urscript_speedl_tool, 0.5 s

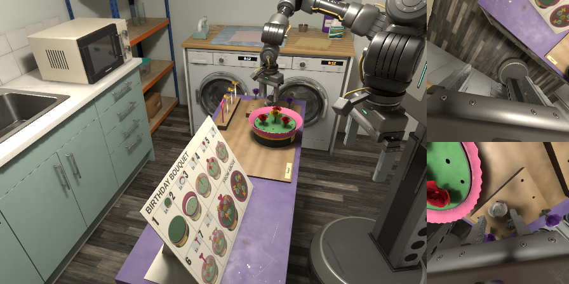R 230 623 1248, 8 99 7, -70 0 72, 51. L 292 391 500, 0 100 0, -11 0 99, 110. Camera 739, -2 57 82, 100 4 0

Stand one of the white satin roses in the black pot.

speedl(in_tool([0.006, 0.003, 0.063, 0.00, 0.00, 0.00]), a=5) # right
rq_move(136) # right
speedl(in_tool([0.000, 0.000, 0.000, 0.00, 0.00, 0.00]), a=5) # left
rq_move(0) # left
